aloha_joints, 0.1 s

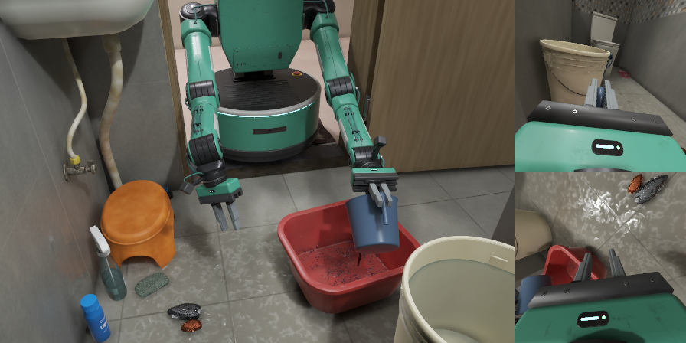R joints 65 0 6 30 8 -73 33, 887 -234 254, 38 20 -90, -54 -74 -40, 32. L joints 59 -3 -16 27 8 8 5, 986 130 352, 98 -18 5, -18 -98 0, 12. Torso joints 14. Camera 1670 -293 950, -82 14 -56, 18 98 -2
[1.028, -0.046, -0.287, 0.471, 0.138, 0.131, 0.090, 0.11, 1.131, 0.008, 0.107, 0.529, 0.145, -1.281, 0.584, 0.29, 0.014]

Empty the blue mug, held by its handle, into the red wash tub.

[1.000, -0.055, -0.244, 0.491, 0.129, 0.193, 0.056, 0.00, 1.131, 0.008, 0.107, 0.530, 0.146, -1.282, 0.584, 0.29, 0.014]
